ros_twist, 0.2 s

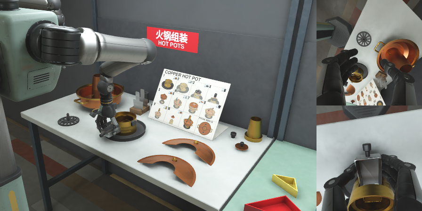R 433 -16 49, 1 0 -100, 5 100 0, 53, tips 0 -36 144, 23 34 146, 0 35 147, -23 35 146. L 458 334 325, 1 -1 -100, 88 48 1, 56, tips 0 38 145, 23 -35 146, 0 -36 147, -23 -36 147. Base. Camera -437 -977 748, 73 55 -40, 60 -80 1

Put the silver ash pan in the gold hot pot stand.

right_twist: {linear: {x: 0.043, y: -0.003, z: -0.003}, angular: {x: 0.00, y: 0.00, z: 0.00}}
right_gripper: {position: 0.038}
right_thumb: {thumb_x: 0.000, thumb_y: 0.000, thumb_z: 0.000}
right_index: {index_x: 0.000, index_y: 0.000, index_z: 0.000}
right_middle: {middle_x: 0.000, middle_y: 0.000, middle_z: 0.000}
right_ring: {ring_x: 0.000, ring_y: 0.000, ring_z: 0.000}
left_twist: {linear: {x: 0.000, y: 0.000, z: 0.000}, angular: {x: 0.00, y: 0.00, z: 0.00}}
left_gripper: {position: 0.056}
left_thumb: {thumb_x: 0.000, thumb_y: 0.000, thumb_z: 0.000}
left_index: {index_x: 0.000, index_y: 0.000, index_z: 0.000}
left_middle: {middle_x: 0.000, middle_y: 0.000, middle_z: 0.000}
left_ring: {ring_x: 0.000, ring_y: 0.000, ring_z: 0.000}
cmd_vel: {linear: {x: 0.000, y: 0.000}, angular: {z: 0.00}}
